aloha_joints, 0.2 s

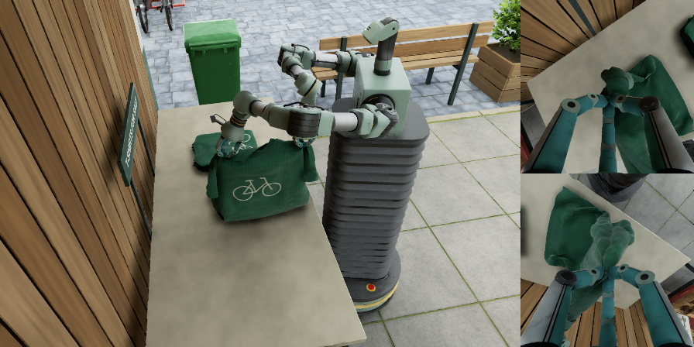R joints 105 -12 -85 100 -115 103 156, 322 184 1193, 8 10 -99, -27 96 8, 2, tips 0 -11 144, 8 4 143, -5 5 143. L joints 117 39 -119 94 -118 79 -41, 628 267 1194, 43 11 -90, 27 -96 1, 0, tips 0 10 144, 4 -4 142, -5 -1 142. Torso joints 511. Base. Camera 328 1434 2117, 10 -75 -65, -99 -10 -4
[2.034, 0.675, -2.071, 1.645, -2.062, 1.382, -0.712, 0.00, 0.000, 0.010, 0.144, 0.004, -0.004, 0.142, -0.005, -0.001, 0.142, 1.828, -0.213, -1.486, 1.753, -2.004, 1.799, 2.719, 0.01, 0.000, -0.011, 0.144, 0.008, 0.004, 0.143, -0.005, 0.005, 0.143, 0.511, 0.000, 0.000, 0.000]

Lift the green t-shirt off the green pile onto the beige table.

[2.029, 0.680, -2.075, 1.644, -2.062, 1.382, -0.715, 0.13, 0.000, -0.009, 0.131, -0.018, 0.010, 0.123, 0.019, 0.010, 0.123, 1.818, -0.221, -1.490, 1.745, -2.007, 1.792, 2.721, 0.13, 0.000, 0.010, 0.130, -0.018, -0.010, 0.123, 0.018, -0.010, 0.122, 0.511, 0.000, 0.000, 0.000]
